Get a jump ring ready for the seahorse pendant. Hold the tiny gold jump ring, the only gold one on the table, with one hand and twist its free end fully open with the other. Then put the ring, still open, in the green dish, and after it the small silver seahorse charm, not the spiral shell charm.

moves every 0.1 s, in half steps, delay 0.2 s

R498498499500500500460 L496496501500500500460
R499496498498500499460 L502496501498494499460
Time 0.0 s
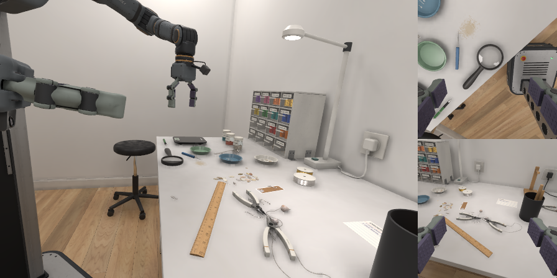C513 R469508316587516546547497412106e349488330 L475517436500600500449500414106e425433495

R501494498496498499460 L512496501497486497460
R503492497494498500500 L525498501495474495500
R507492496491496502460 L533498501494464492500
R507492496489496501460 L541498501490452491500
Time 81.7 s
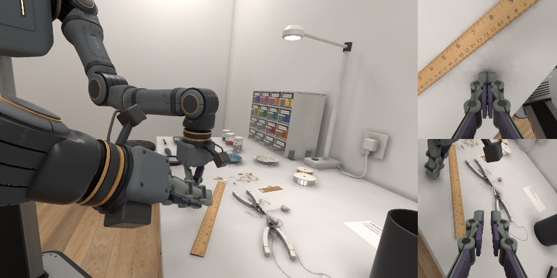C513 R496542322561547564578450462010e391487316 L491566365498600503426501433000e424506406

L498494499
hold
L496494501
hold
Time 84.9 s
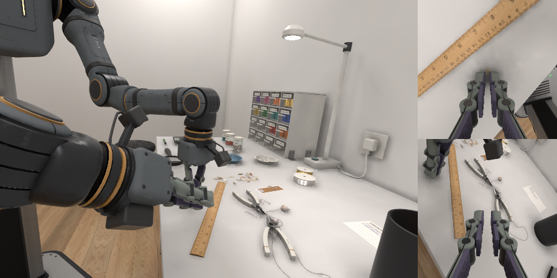C513 R496543322561548564578451462010e391487316 L492565365497600503425500434006e424507407

L498504501
L498506501
hold
hold
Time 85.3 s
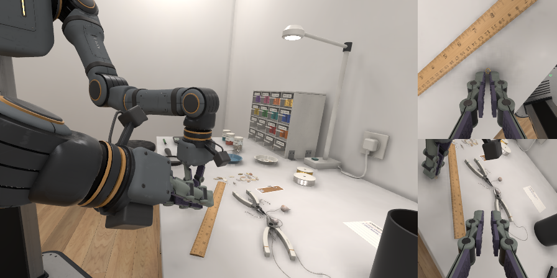C513 R496543322561548564578450462010e391487316 L491565365497600503425500434006e424507407

hold
L498498501
L498494501
L500494500
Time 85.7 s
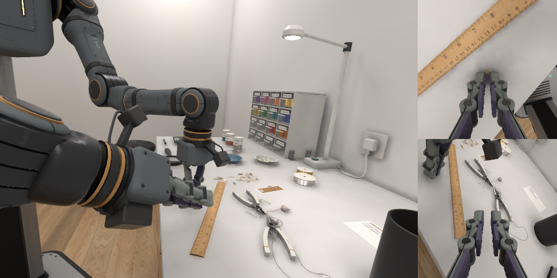C513 R496543322561547564578450462010e391487316 L491566365498600503425500434006e424507407

hold
L500498500
L498502499
L498504501
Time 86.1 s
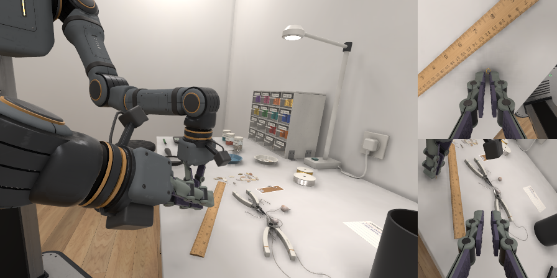C513 R496543322561548564578450462010e391487316 L492565365497600503425500434006e424507407

L498504501
L498506501
hold
hold
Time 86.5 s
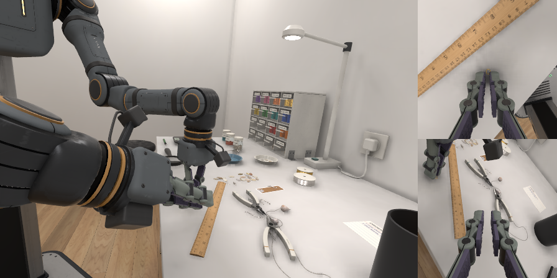C513 R496543322561548564578450462010e391487316 L492566365498600503425500434006e424506407

hold
L498504501
L496504499
hold
hold
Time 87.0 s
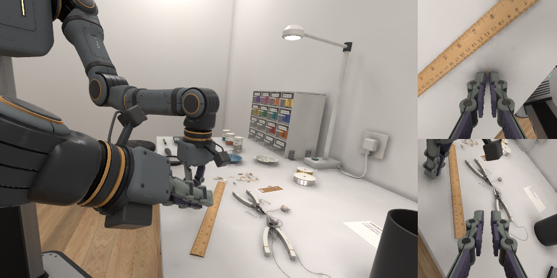C513 R496543322561547564578450462010e391487316 L492566365498600503425500434006e424506407

L498498501
L498494501
hold
hold
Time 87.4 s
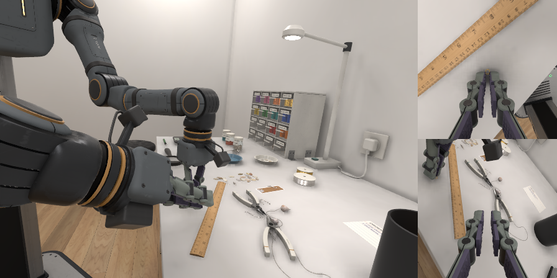C513 R496543322561548564578450462010e391487316 L492566365498600503425500434006e424506407

L498498501
L498502501
L498504501
L498504501
hold
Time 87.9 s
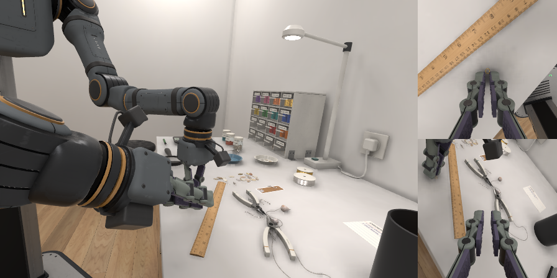C513 R496543322561548564578450462010e391487316 L492565365497600503425500434006e424507407

hold
L499498502
L499494502
hold
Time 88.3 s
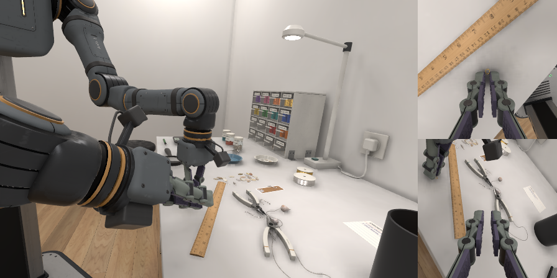C513 R496543322561547564578450462010e391487316 L492566365498600503425500434006e424507407

hold
L498498501
L498502499
L498504499
L498504499
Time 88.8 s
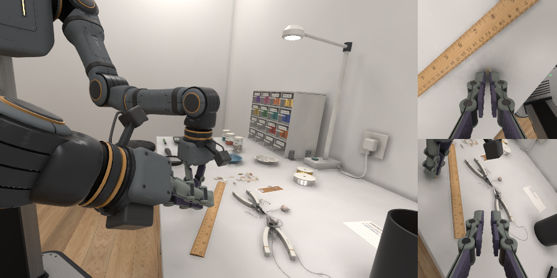C513 R496543322561548564578450462010e391487316 L492565365497600503425500434006e424507407

L498504501
hold
hold
L498498501
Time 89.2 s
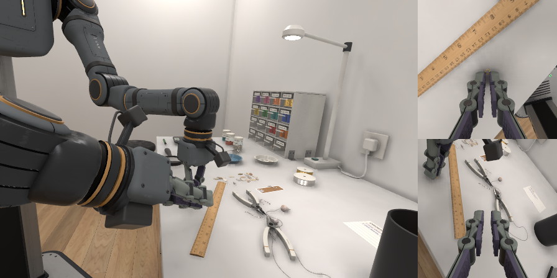C513 R496543322561547564578450462010e391487316 L492566365497600503425500434006e424506407

L498492501
L500492500
hold
hold
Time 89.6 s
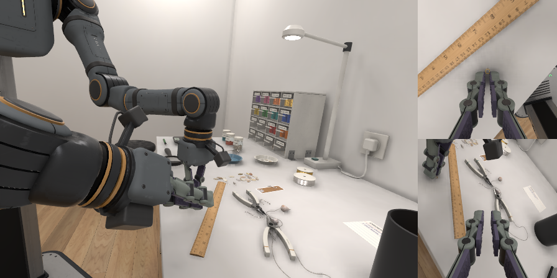C513 R496543322561548564578451462010e391487316 L492565365497600503425500434006e424507407

L498500501
L498502501
L498504501
L498504499
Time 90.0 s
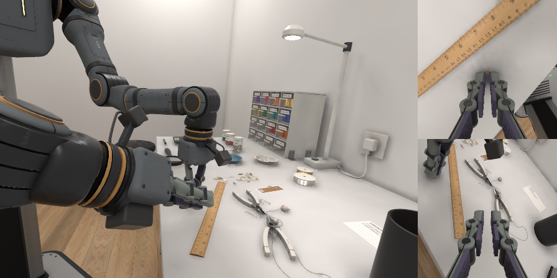C513 R496543322561548564578450462010e391487316 L492565365497600503425500434006e424506407

hold
L498504499
hold
hold
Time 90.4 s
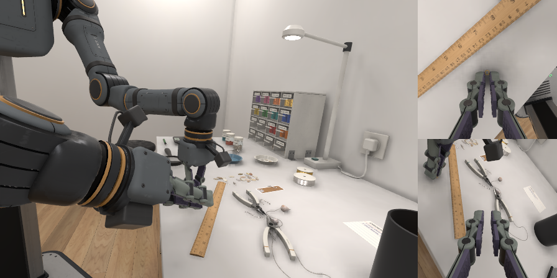C513 R496543322561548564578450462010e391487316 L492566365497600503425500434006e424506407

L498498499
L498492501
L499492502
L499492504
L499496504
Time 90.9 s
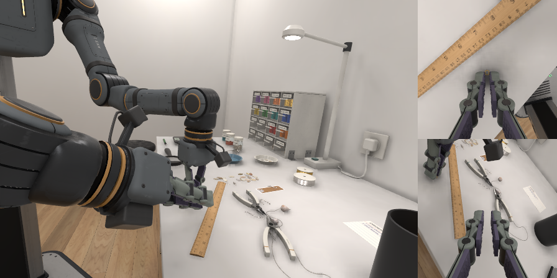C513 R496543322561548564578451462010e391487316 L492565365497600503425500434006e424506407

L497500503
L498502501
L498502501
hold
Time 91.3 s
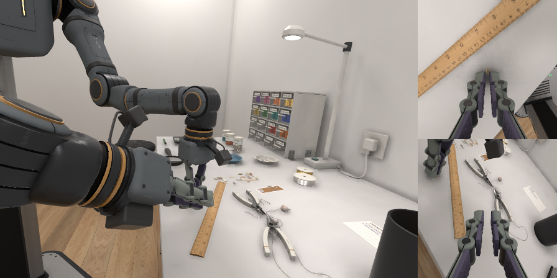C513 R496543322561548564578450462010e391487316 L492565366497600503425500434006e424506407

L498500501
hold
hold
hold
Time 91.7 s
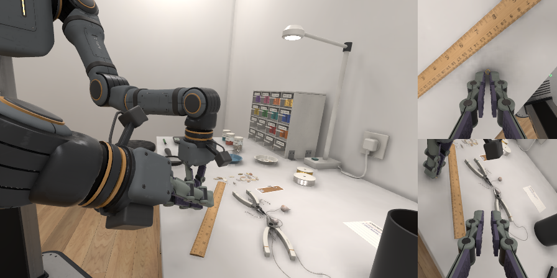C513 R496543322561548564578451462010e391487316 L492565366497600503425500434006e424506407

hold
hold
L500494500
L500490500
hold
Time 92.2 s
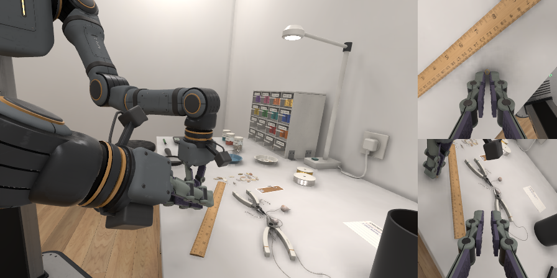C513 R496543322561548564578450462010e391487316 L492566366497600503425500434006e424506407

L498494501
hold
L499500504
hold
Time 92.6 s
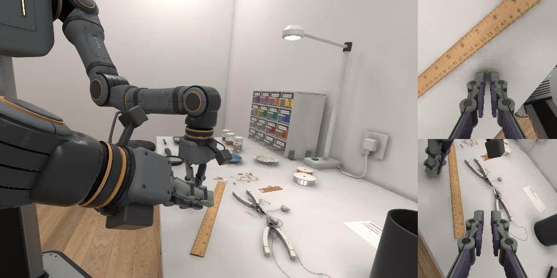C513 R496543322561548564578450462010e391487316 L492565366497600503425500434006e424506407

hold
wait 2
L496496499
hold
L496500499
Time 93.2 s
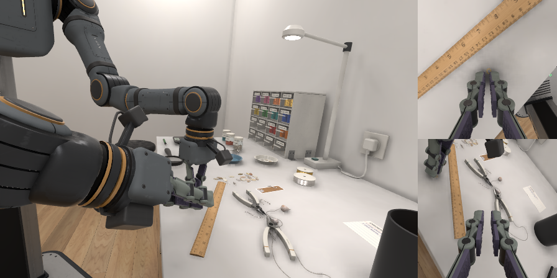C513 R496543322561548564578450462010e391487316 L492565366497600503425500434006e424506407

hold
L498502501
L498502501
L498504501
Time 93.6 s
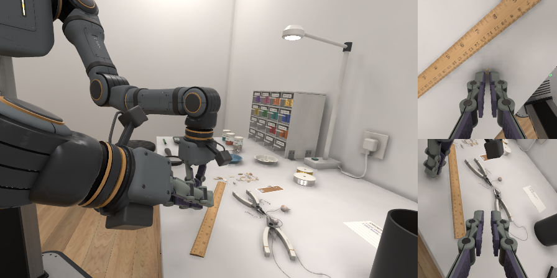C513 R496543322561548564578450462010e391487316 L492565366497600503425500434006e424506407

hold
hold
L499502502
hold
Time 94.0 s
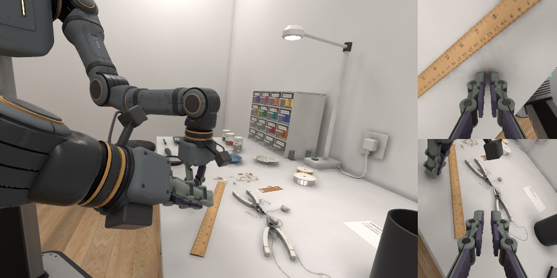C513 R496543322561548564578450462010e391487316 L492566366497600503425500434006e424506407

hold
L499502502500500500495
hold
hold
hold
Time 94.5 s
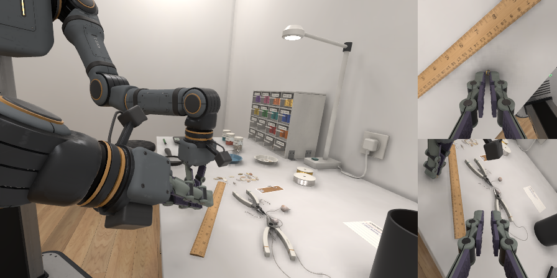C513 R496543322561547564578450462010e391487316 L492566366497600503425500434006e424506407

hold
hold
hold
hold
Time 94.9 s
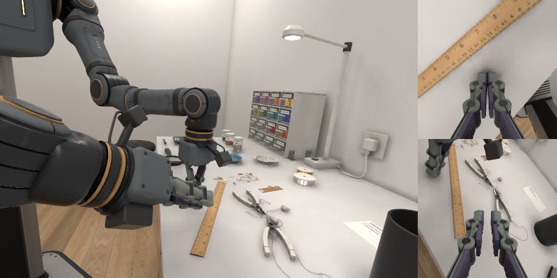C513 R496543322561548564578450462010e391487316 L492566366497600503425500434000e424506407

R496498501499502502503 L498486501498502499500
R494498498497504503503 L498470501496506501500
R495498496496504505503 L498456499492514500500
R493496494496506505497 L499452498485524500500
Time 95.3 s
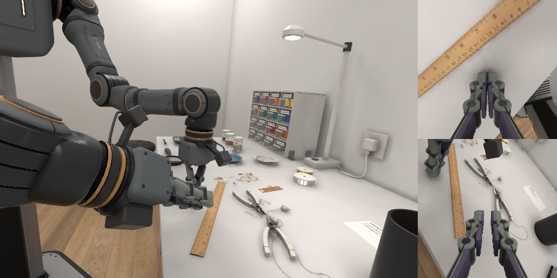C513 R496543321561548563578451462010e391487316 L492565366497600502424500434000e424506407

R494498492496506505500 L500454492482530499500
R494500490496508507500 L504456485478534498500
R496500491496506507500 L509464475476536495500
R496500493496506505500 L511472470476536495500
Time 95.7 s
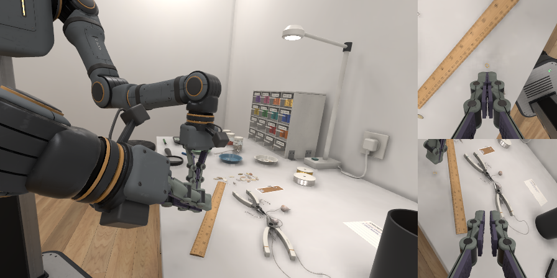C513 R496543320561552560579453460006e389491317 L492556365498600493415494447000e424508410

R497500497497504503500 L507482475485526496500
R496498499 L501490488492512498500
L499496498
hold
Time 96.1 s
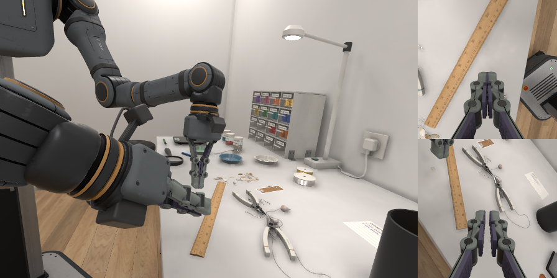C513 R496544319561555556579455458006e388492318 L494552360498598482407491466000e426507411

L498498501500500500508
L498500501502496501500
L495502503504490501500
L495506505505482504500
L492510508507474504500
